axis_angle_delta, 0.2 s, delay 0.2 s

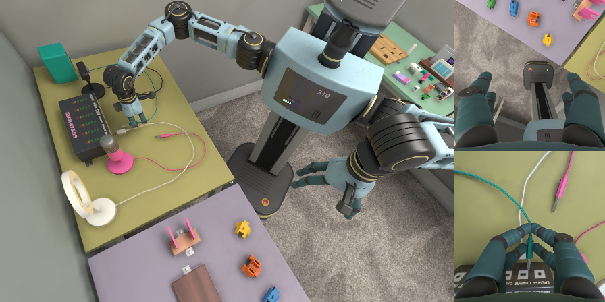R 375 -513 848, -6 4 -100, 53 85 0, 0, tips 19 -2 131, 19 7 132, -19 12 130, -19 -11 130. L 428 133 1138, 0 0 -100, 0 -100 0, 112, tips 19 66 131, 19 -66 131, -19 -66 131, -19 66 131. Base. Camera 728 -28 1612, -49 -15 -86, -50 86 13

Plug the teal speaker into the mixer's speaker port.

right position: 2.6 0.6 -1.7; rotation: 0.01 -0.09 1.00 5.0; gripper: 0.0; thumb: 0.0 2.9 -2.2; index: 0.0 -4.1 -3.5; middle: 0.0 -3.9 -2.9; ring: 0.0 3.8 -2.8
left position: 0.0 0.0 0.0; rotation: -0.85 0.53 0.07 0.1
